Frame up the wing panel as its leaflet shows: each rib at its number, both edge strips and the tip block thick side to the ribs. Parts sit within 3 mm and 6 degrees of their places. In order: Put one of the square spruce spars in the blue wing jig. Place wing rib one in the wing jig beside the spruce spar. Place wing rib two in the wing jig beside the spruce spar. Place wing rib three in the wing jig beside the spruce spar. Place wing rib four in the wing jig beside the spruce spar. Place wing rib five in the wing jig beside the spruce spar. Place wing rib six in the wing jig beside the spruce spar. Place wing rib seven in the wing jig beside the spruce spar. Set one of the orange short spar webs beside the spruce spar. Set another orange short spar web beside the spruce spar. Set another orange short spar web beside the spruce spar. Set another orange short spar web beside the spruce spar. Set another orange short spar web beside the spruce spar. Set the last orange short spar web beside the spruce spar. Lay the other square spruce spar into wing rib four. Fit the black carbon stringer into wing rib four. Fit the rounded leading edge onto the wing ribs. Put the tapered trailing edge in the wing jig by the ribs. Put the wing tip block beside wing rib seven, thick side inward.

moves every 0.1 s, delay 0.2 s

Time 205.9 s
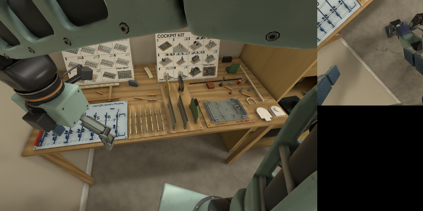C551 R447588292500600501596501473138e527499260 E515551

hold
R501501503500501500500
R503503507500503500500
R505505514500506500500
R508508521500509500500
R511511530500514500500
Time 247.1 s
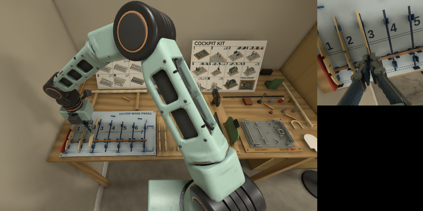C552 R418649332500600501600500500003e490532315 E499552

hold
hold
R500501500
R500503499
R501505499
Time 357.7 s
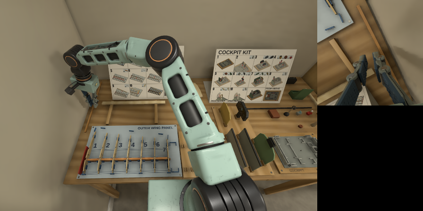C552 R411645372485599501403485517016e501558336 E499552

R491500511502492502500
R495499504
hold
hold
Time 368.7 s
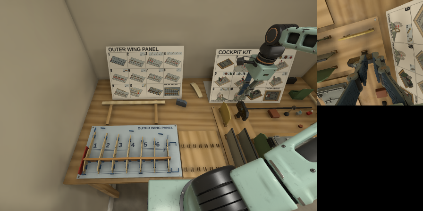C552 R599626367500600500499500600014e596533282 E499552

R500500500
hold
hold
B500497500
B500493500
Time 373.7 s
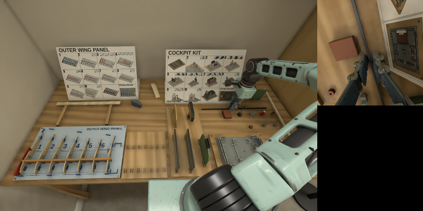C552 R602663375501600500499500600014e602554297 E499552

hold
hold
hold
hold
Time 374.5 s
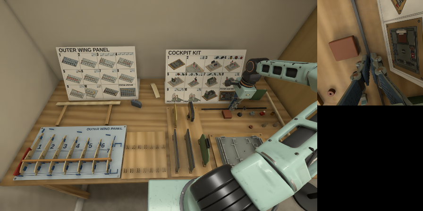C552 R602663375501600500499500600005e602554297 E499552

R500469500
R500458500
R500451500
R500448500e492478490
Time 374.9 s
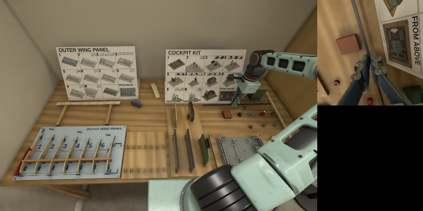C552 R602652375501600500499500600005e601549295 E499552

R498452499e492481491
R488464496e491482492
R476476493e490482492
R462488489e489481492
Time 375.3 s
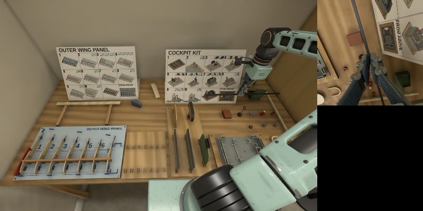C552 R601630375501600501499499600005e597539290 E499552

R452496485e487480493
R448500484e486481494
R447500484e486483496
R448500485e485485498
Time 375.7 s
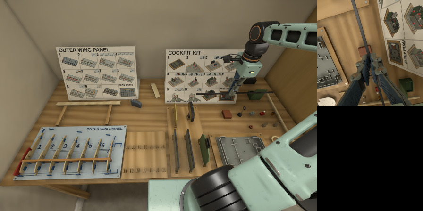C552 R583626370501600500499500600005e592530287 E499552

R448500485e484486500
R447500484e483486501
R448500484e482486503
R448500484e482488505
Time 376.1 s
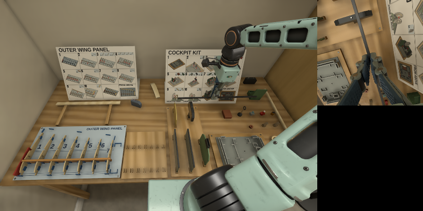C552 R560626363501600500499500600005e585523286 E499552

R447499485e481489506
R448499485e480490507
R448500484e479491509
R448500484e478492510
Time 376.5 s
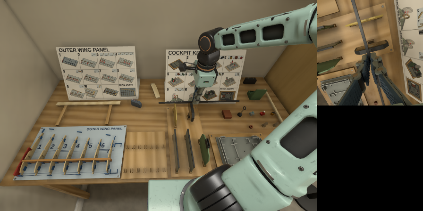C552 R537626357501600501499499600005e576517288 E499552

R448500485e477494511
R448500485e476495512
R448500485e476496513
R448500484e475498515
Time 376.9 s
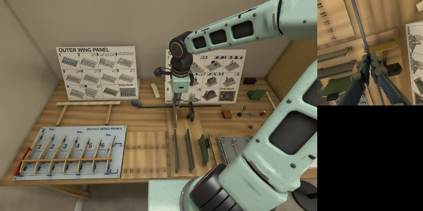C552 R513626350501600501499499600005e565513292 E499552

R448500484e474499515
R448500484e472501516
R447500485e471502516
R447499485e470504516
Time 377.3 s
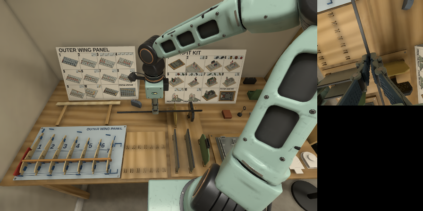C552 R490626343501600500499500600005e553512299 E499552

R448499484e469505516
R448500484e467506515
R446500484e465508515
R447500485e464510514
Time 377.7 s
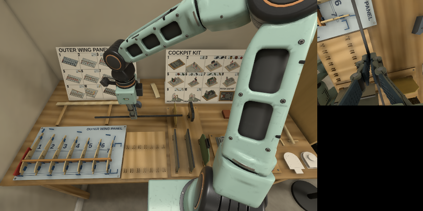C552 R467626336501600500499500600005e539513306 E499552

R448500485e463511512
R448500484e462512510
R448500484e461514508
R448500484e459516506
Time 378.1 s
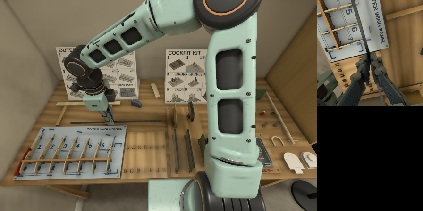C552 R443626330500600500499500600005e523518313 E499552

R447500484e458517503
R447501485501501501500e458518500
R448504485e457521499
R449510485
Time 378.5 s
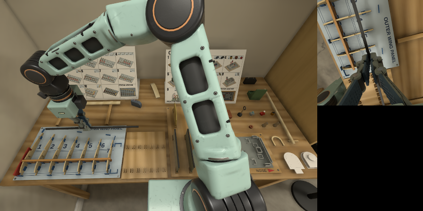C552 R420626323500600500499500600005e504525316 E499552

R451517485
R457528487
R467537490
R480542494
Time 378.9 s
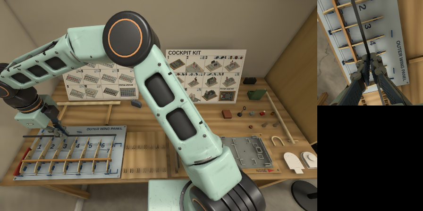C552 R398631316501600500500500600005e484536315 E499552

R492540499
R498531500
R500519501e500510506
R501508500
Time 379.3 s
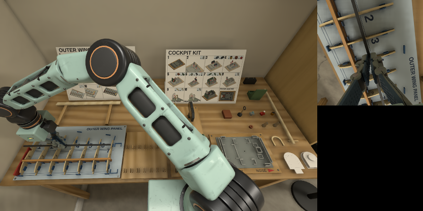C552 R390649314500600500500500600005e473548313 E499552

hold
hold
hold
R500501501
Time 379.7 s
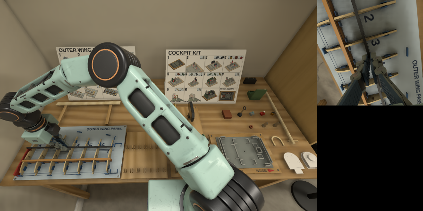C552 R390652314499600501500499600005e472550315 E499552

R501503500
R501504499500499500500
R501505499
R501505500
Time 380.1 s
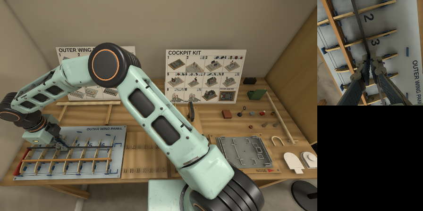C552 R391653314499600500500500600005e472550315 E499552

R500506500
R500506500
R501506500
R501508500
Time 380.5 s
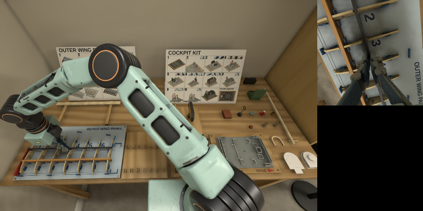C552 R390655314498600501499499600005e472551315 E499552

R501509500
R500501500
hold
hold
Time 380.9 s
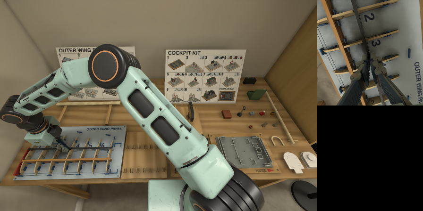C552 R390655314498600501499499600005e471551315 E499552

R501501500
hold
hold
R501502500
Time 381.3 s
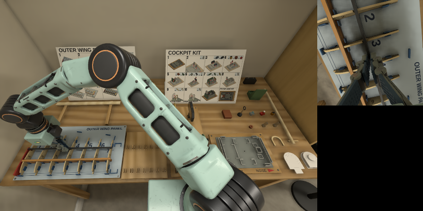C552 R390655314499600501499499600005e472551315 E499552

R501504500
R501506500
R501508500
R501510500
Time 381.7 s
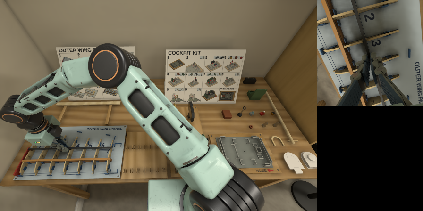C552 R390655314499600501499499600005e472551315 E499552

R499501500500500500500
R500501500499500499500
hold
hold
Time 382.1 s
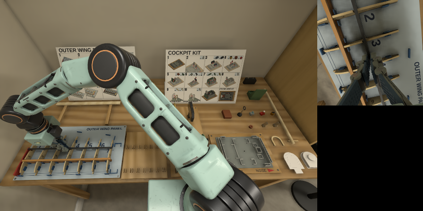C552 R390655314499600501499499600005e472551315 E499552

hold
hold
R501500500
R501499499
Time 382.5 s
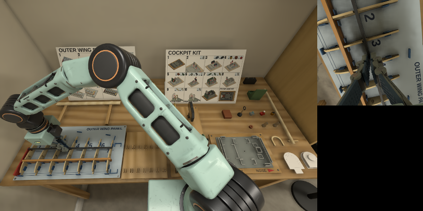C552 R391655314499600500499500600005e472551315 E499552

R501498499
R501498499
hold
hold
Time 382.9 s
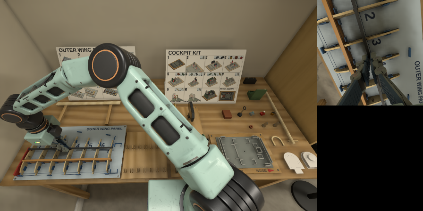C552 R391654314499600500499500600005e472551315 E499552

R500500500
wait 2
R500502500
R499505500
R499506500
R499506500
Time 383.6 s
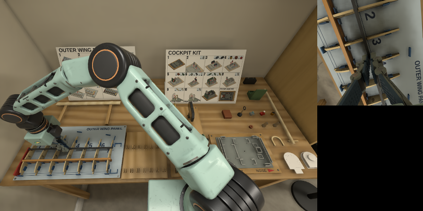C552 R391655314499600500499500600005e472551315 E499552

R500505500
hold
hold
R500502500500500500514
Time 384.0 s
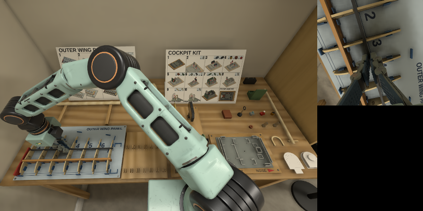C552 R391657314499600500499500600005e471552315 E499552

R500502500500500500507
hold
hold
R500497499
R500492499
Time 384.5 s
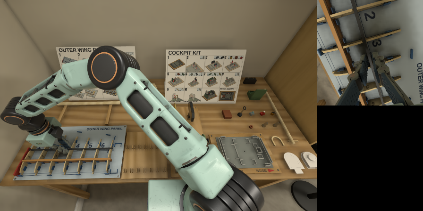C552 R391657314500600500499500600013e472552315 E499552

R500484500500500500503
R500476501
R503466501500501500500
R509457502500502500500
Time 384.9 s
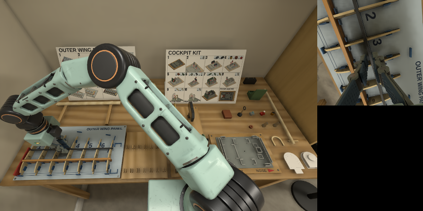C552 R391654313499600500499500600015e472550315 E499552

R520455503500503500500e524471500
R532461505500505499500e532469502
R541470508500507499500e538468501
R547480508500509499500e541469500
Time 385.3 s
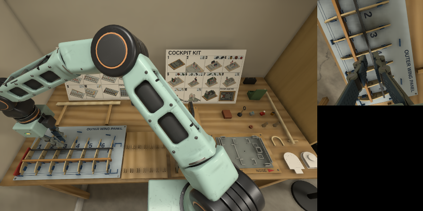C552 R394639314499600500501500600016e479539314 E499552

R551488509500510499500
R553494509500509499500
R554499509499509499500
R553500509499510499500
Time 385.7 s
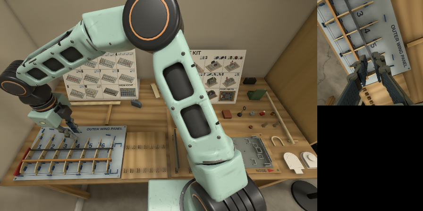C552 R415627317499600502514498599016e497525313 E499552

R554500510500510499500e538481487
R553500509500509499500
R552500509500509499500
R552500509500510499500
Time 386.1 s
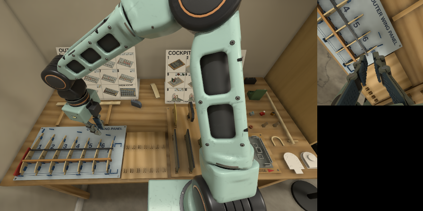C552 R436626321499600502527499596016e515515307 E499552

R553500509500510499500
R553500509500509498500e526487476
R553500509500509498500
R552501509500509499500
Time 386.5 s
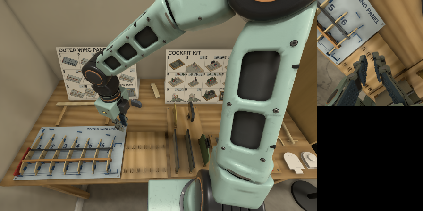C552 R462626325500600502542498591016e529507296 E499552

R552500508500509499500
R553500509500510499500
R553500510500510499500
R553500509500509499500e507496480
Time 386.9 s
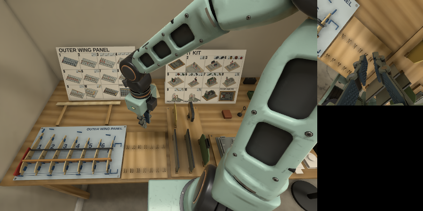C552 R485627329501600503554497584016e537502284 E499552

R553500509500509499500
R554500509500510498500
R553499509500510498500
R553499509500509499500
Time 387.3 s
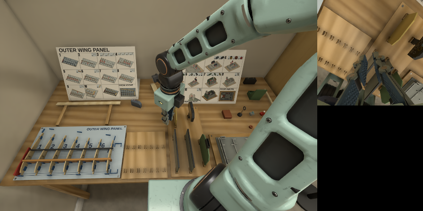C552 R509627333502600502566497576016e541499274 E499552

R554500509500509499500
R554500509500510498500
R553500509500510498500e518504500
R552500509501510498500e522506501
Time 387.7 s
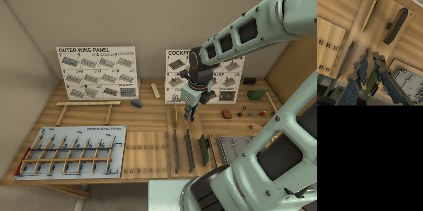C552 R533627337503600501576497565016e545499271 E499552

R554500510501509498500e523506502
R553500510500509499500
R552500510500510499500
R554500510500510498500
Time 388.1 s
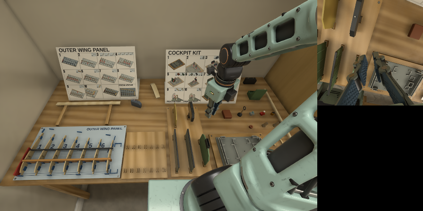C552 R556627340504600501584496553016e554502271 E499552

R553500509500509498500
R552500509501509499500
R553500510501510499500e526514504
R553500510500510498500e526516505
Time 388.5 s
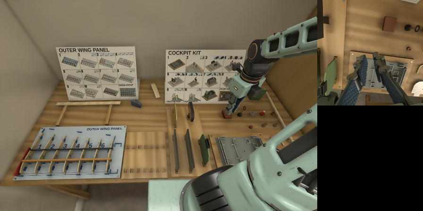C552 R580627344505600500591495541016e565506273 E499552

R553500510500509498500
R551500510500509499500
R553500510500510499500
R553500509501509499500
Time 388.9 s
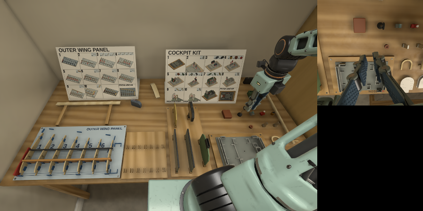C552 R603626348506600500596495527016e576513275 E499552

R553500509501509498500
R552500509500509498500e522524512
R552502511500510498500e523528514
R553504510500510499500
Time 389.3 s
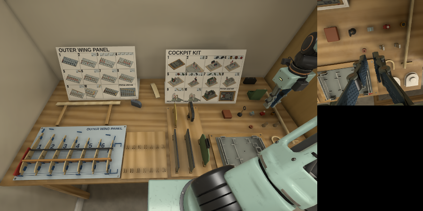C552 R627626351506600499599494513016e586522280 E499552

R552508510500509499500
R550514510501508498500
R541521508501507498500
R528529505500505499500
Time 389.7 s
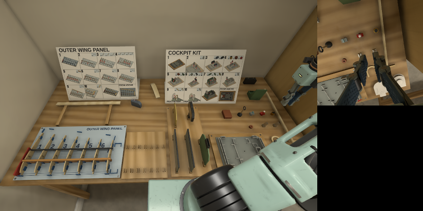C552 R647627355506600498600494499016e597537288 E499552

R514529504500503499500
R505521502
R500511501
hold
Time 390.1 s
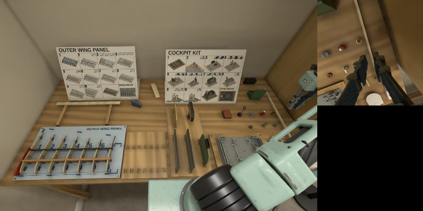C552 R662638357506600497599494490016e602552295 E499552

hold
hold
R500505500
R500512500
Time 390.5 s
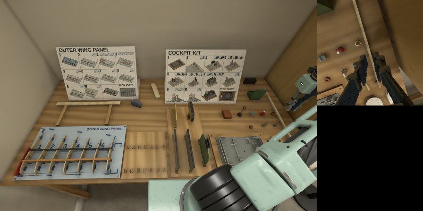C552 R663642357507600497599493489016e602552295 E499552

R500521501
R500528501
R501530500
R501527500501499499500e506512499
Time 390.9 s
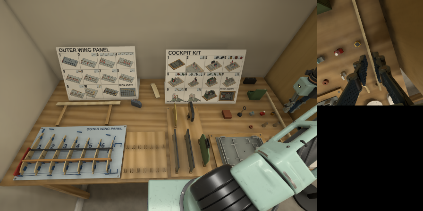C552 R663647358507600497599493490016e603554295 E499552

R500522500
R500517500
R499513500
R500508501
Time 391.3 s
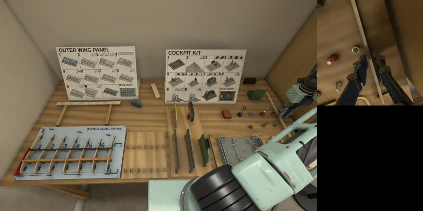C552 R663658358508600498599492490016e605560296 E499552

R500504500
hold
R500500500500500500484
hold
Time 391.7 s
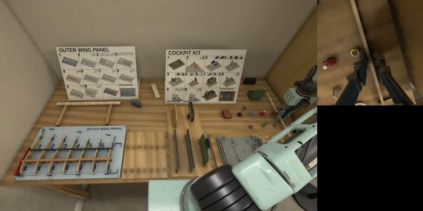C552 R663662358508600498599492490016e605562296 E499552

hold
hold
hold
hold
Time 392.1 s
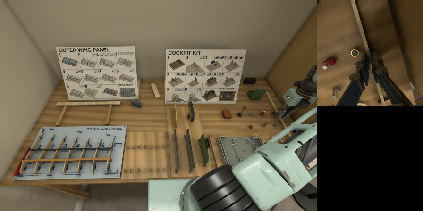C552 R663662358508600498599492490007e605562296 E499552

hold
hold
Re503503498
R499500500e506505494
Re508508491
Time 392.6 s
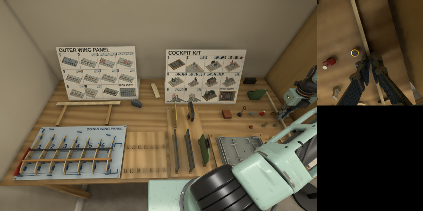C552 R663662358508600498599492490007e605562296 E499552

Re508509491
Re507509492
R501495500
R500489500
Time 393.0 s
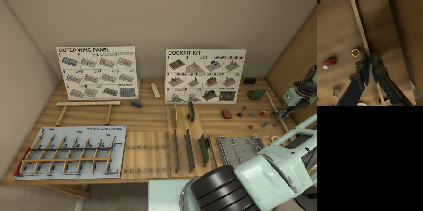C552 R663663358508600498599492490007e608565293 E499552

R500478500
R500469500
R499459499
R497454499
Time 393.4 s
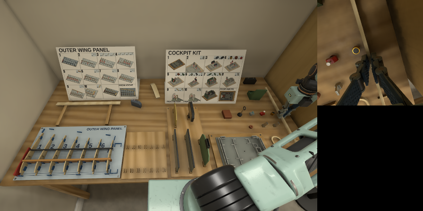C552 R663658358508600498599492490007e608563291 E499552

R486454495
R473461489
R462470484
R455477481e485460472
